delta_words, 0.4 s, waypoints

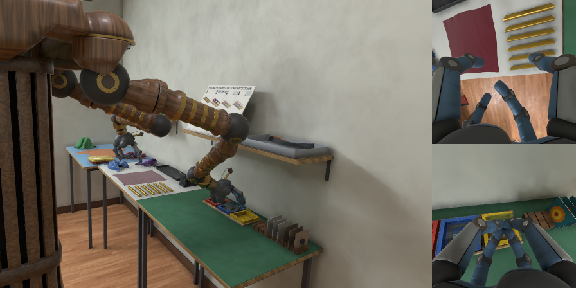R 149 540 1379, 79 56 24, -8 48 -87, 4, tips 0 -12 178, 12 -1 178, 0 12 178, -12 1 178. L -518 432 1759, 12 94 32, 94 0 -34, 123, tips 0 83 179, 70 0 179, 0 -60 179, 13 0 156. Base. Camera 627, 1 17 98, 100 -5 0

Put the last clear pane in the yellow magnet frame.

R left 3 down 9 away 7 tipnear 1 ccw 1 close 4t499510494i485502492m500484491r516497490 L right 0 open 1t500500500i500500500m500500500r500500500 B500500500
